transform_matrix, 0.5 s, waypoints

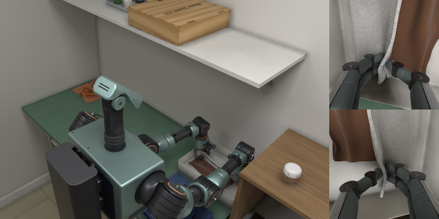R 690 -135 43, 20 6 -98, 98 4 20, 2, tips 0 -11 146, 12 8 147, -12 9 147. L 679 95 42, 21 -6 -98, -98 -5 -20, 1, tips 0 10 145, 12 -7 147, -12 -8 147. Base. Camera -368 -665 1243, 56 59 -58, 74 -67 4
right matrix: -0.055 0.979 0.197 0.690 0.997 0.043 0.064 -0.135 0.054 0.200 -0.978 0.043; gripper: 0.002; thumb: 0.000 -0.011 0.146; index: 0.012 0.008 0.147; middle: -0.012 0.009 0.147
left matrix: 0.041 -0.978 0.206 0.679 -0.997 -0.054 -0.055 0.095 0.065 -0.204 -0.977 0.042; gripper: 0.001; thumb: 0.000 0.010 0.145; index: 0.012 -0.007 0.147; middle: -0.012 -0.008 0.147
base: 0.000 0.000 0.000

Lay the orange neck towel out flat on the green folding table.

right matrix: -0.060 0.986 0.155 0.678 0.997 0.050 0.063 -0.136 0.054 0.158 -0.986 0.043; gripper: 0.047; thumb: 0.000 -0.033 0.146; index: 0.012 0.032 0.147; middle: -0.012 0.031 0.146
left matrix: 0.045 -0.986 0.163 0.668 -0.997 -0.054 -0.052 0.094 0.060 -0.160 -0.985 0.042; gripper: 0.047; thumb: 0.000 0.032 0.145; index: 0.012 -0.032 0.146; middle: -0.012 -0.032 0.147
